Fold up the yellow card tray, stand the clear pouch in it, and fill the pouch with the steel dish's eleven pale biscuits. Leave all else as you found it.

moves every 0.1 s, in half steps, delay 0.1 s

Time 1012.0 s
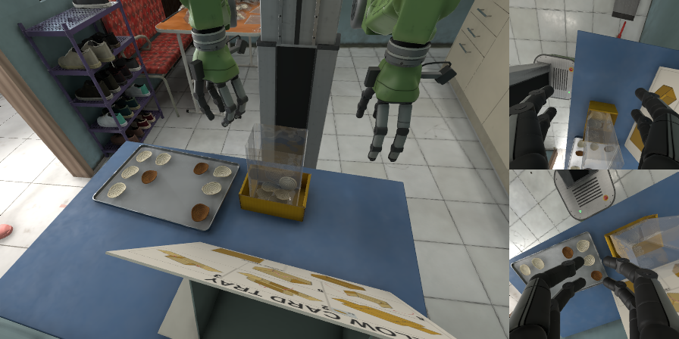C547 R475584372501600500575499434027t518478647i518521647m482521647r482479647e472547442 L557585354500600500490500401120t519568646i518432647m482432647r482568646e568547426

R485558510501532502500
R496522505
R501502502498502501500
hold
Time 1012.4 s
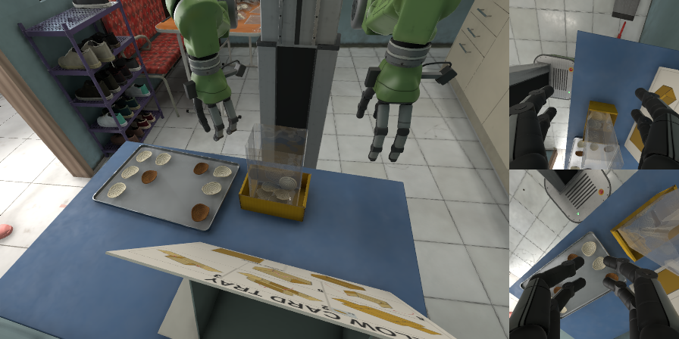C547 R472594373500600500561500421027t518478647i518521647m482521647r482479647e472550448 L557585353500600500490500401120t519568646i518432647m482432647r482568646e568547426

hold
hold
R492552506500526500500t500499500i500501500m500501500r500499500
R483602511500550500500t500493500i500507500m500507500r500493500
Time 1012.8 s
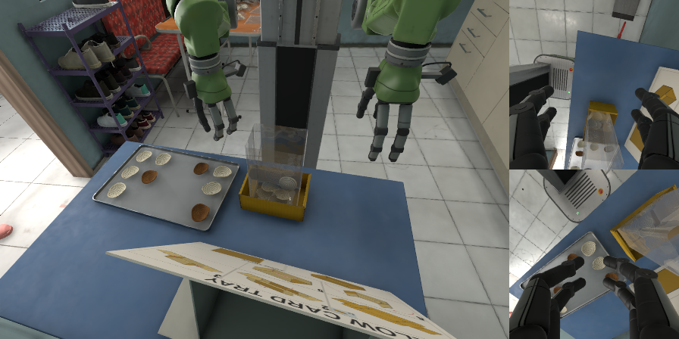C547 R471594373500600500559500420027t518478647i518521647m482521647r482479647e472550448 L557585353500600500490500401120t519568646i518432647m482432647r482568646e568547426

R480626513500560500500t500488500i500512500m500512500r500488500
R481620510498556501500
R487604509498536501500
R494584505
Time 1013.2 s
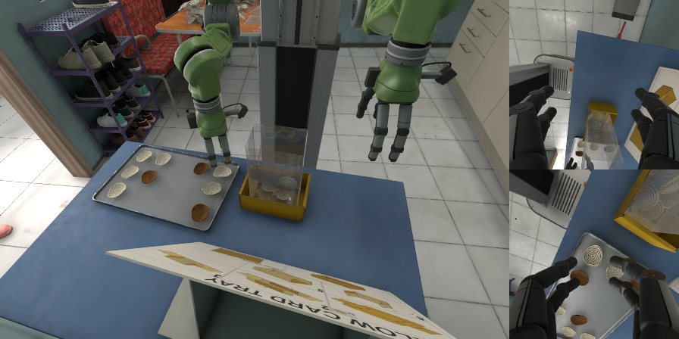C547 R468620376500600501524501403049t518467647i518532647m482532647r482468647e472560452 L557585353500600500490500401120t519568646i518432647m482432647r482568646e568547426

R497554504497504499500
R499528503
R501508502
hold
